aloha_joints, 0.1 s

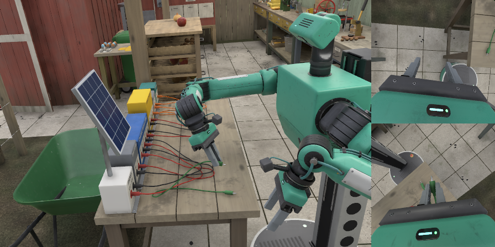R joints 88 3 -77 84 110 -90 -59, 478 163 1031, -36 27 -89, 61 79 -1, 13. L joints 129 105 -107 135 90 -87 18, 397 449 1034, 41 -11 -91, -25 -97 0, 66. Torso joints 584. Base. Camera 647 1037 1610, -8 -90 -44, -99 12 -8
[2.254, 1.825, -1.873, 2.357, 1.576, -1.524, 0.309, 0.60, 1.542, 0.045, -1.340, 1.461, 1.921, -1.564, -1.029, 0.12, 0.584, 0.000, 0.000, 0.000]

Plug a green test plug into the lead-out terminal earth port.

[2.253, 1.826, -1.875, 2.358, 1.574, -1.522, 0.309, 0.60, 1.591, 0.072, -1.294, 1.461, 1.952, -1.535, -0.876, 0.00, 0.585, 0.000, 0.000, 0.000]
